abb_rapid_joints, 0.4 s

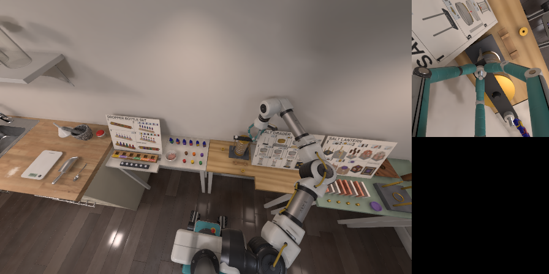R joints 105 38 -91 64 -84 100 86, 648 -233 1090, 0 0 -100, -50 86 0, 15, tips 0 -14 198, 12 6 199, -12 6 199. Torso joints 360. Base. Camera 78 3 1874, 56 9 -82, 16 -99 0
MoveAbsJ [104.7,38.0,-91.4,64.0,-84.2,100.0,86.2], vmax, fine, tool0;
g_MoveTo 14.8;
Set_thumb [0.0,-14.1,198.5];
Set_index [12.1,6.3,198.9];
Set_middle [-12.1,6.4,198.9];
Set_torso [359.9];
Set_base [0.0,0.0,0.0];

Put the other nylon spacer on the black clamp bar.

g_MoveTo 20.3;
Set_thumb [0.0,-17.3,198.6];
Set_index [14.7,7.6,199.1];
Set_middle [-14.5,8.0,199.1];
Set_base [0.0,0.1,0.0];
